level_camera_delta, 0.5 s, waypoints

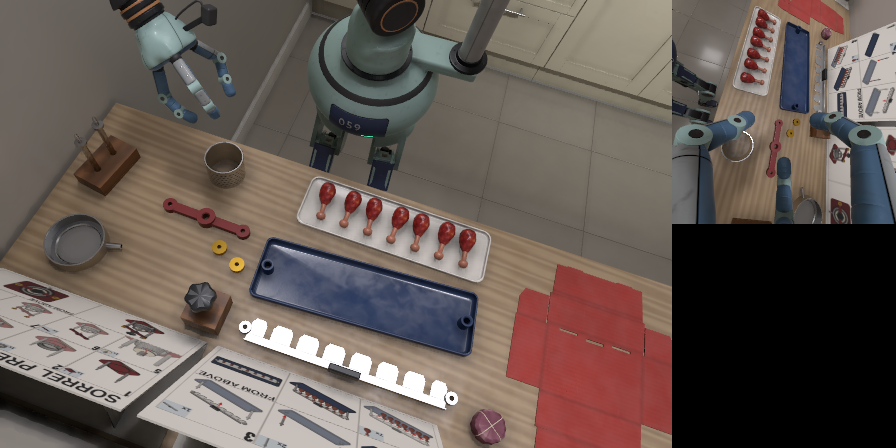R -154 633 532, 53 74 -41, -56 -6 -82, 69, tips 0 -45 146, 36 21 147, -36 21 147. Base. Camera 910, 8 89 45, 100 -9 0

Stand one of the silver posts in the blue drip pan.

R321549550522481541495t500505501i499500500m501500500 B500500500
